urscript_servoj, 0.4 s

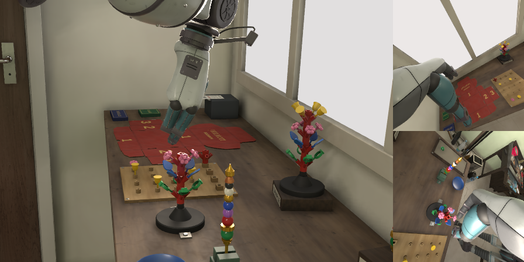R joints 109 46 -106 90 -77 95 -32, 671 -252 199, -14 51 -85, -40 -81 -42, 16, tips 22 32 153, 23 84 154, 9 54 93. L joints 90 52 -37 121 67 -110 51, 611 252 536, 0 0 -100, -100 0 0, 119, tips 22 14 152, 30 -130 154, 6 -130 154. Torso joints 528. Camera 481 -1182 463, 23 93 -27, 97 -24 2
servoj([1.9087, 0.8078, -1.8563, 1.5729, -1.3386, 1.6550, -0.5628]) # right
rq_move(220) # right
set_thumb([0.022, 0.032, 0.153]) # right
set_index([0.023, 0.084, 0.154]) # right
set_middle([0.009, 0.054, 0.093]) # right
servoj([1.5645, 0.9105, -0.6516, 2.1140, 1.1694, -1.9135, 0.8829]) # left
rq_move(0) # left
set_thumb([0.022, 0.014, 0.152]) # left
set_index([0.030, -0.130, 0.154]) # left
set_middle([0.006, -0.130, 0.154]) # left
set_torso([0.528])

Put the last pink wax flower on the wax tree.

servoj([1.8698, 0.6870, -1.8573, 1.5615, -1.2508, 1.6505, -0.1606]) # right
rq_move(221) # right
set_thumb([0.021, 0.032, 0.153]) # right
set_index([0.022, 0.084, 0.155]) # right
set_middle([0.009, 0.054, 0.092]) # right
servoj([1.5653, 0.9107, -0.6505, 2.1136, 1.1700, -1.9132, 0.8824]) # left
